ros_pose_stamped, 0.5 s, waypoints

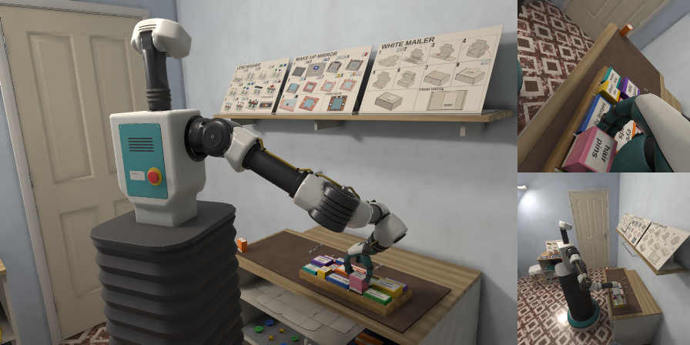R 314 -481 98, 11 1 -99, 41 91 6, 45, tips 15 15 124, 24 75 125, 7 75 125, -10 42 57, -22 41 52. Base. Camera -818 -677 699, 88 42 -21, 42 -91 -6
pose: {position: {x: 0.3137, y: -0.4815, z: 0.0978}, orientation: {x: 0.208, y: 0.977, z: 0.017, w: 0.051}}
gripper: {position: 0.0453}
thumb: {thumb_x: 0.0151, thumb_y: 0.0152, thumb_z: 0.1242}
index: {index_x: 0.0237, index_y: 0.0755, index_z: 0.1252}
middle: {middle_x: 0.0065, middle_y: 0.0754, middle_z: 0.1253}
ring: {ring_x: -0.0102, ring_y: 0.0423, ring_z: 0.0573}
little: {little_x: -0.0218, little_y: 0.0413, little_z: 0.0520}
base: {forward: 0.0000, left: 0.0000, turn_left: 0.000}

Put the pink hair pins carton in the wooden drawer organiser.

pose: {position: {x: 0.3130, y: -0.4819, z: 0.0890}, orientation: {x: 0.208, y: 0.977, z: 0.012, w: 0.040}}
gripper: {position: 0.0304}
thumb: {thumb_x: 0.0152, thumb_y: 0.0232, thumb_z: 0.1233}
index: {index_x: 0.0238, index_y: 0.0722, index_z: 0.1255}
middle: {middle_x: 0.0064, middle_y: 0.0718, middle_z: 0.1245}
ring: {ring_x: -0.0103, ring_y: 0.0425, ring_z: 0.0573}
little: {little_x: -0.0214, little_y: 0.0413, little_z: 0.0518}
base: {forward: -0.0002, left: -0.0001, turn_left: 0.000}
